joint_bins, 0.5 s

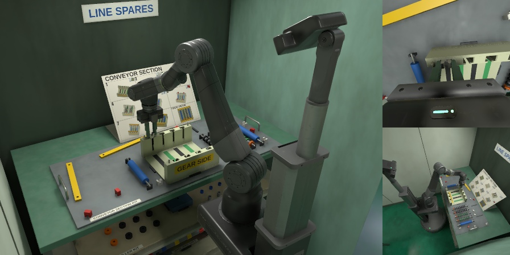R joints -23 39 78 0 63 18, 570 146 129, -2 0 -100, 8 -100 0, 23. Torso joints 479. Base. Camera -639 606 873, 76 -42 -49, -48 -88 1

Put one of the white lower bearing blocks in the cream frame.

127 128 130 128 125 129 84 128 128 128 128
